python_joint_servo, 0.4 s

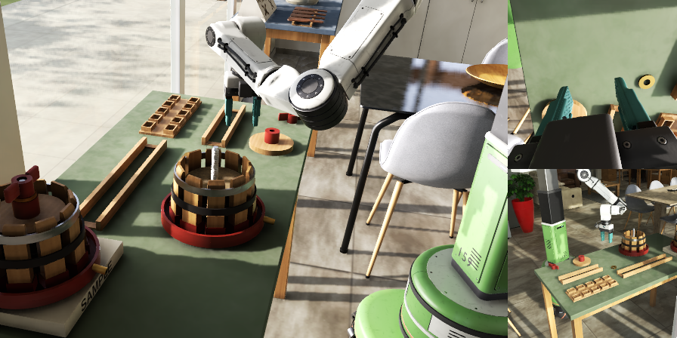R joints -41 47 94 113 -48 -103 -154, 643 -168 150, 0 0 -100, 100 -7 0, 58. Torso joints 582. Base. Camera 896 1100 692, -20 -86 -47, -98 19 7
arm.servo_j([-0.721, 0.818, 1.642, 1.972, -0.840, -1.793, -2.691])
arm.gripper.move(0.058)
torso.move(0.582)
base.move(0.000, 0.000, 0.000)

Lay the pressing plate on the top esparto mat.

arm.servo_j([-0.458, 0.735, 1.682, 1.932, -0.750, -1.765, -2.702])
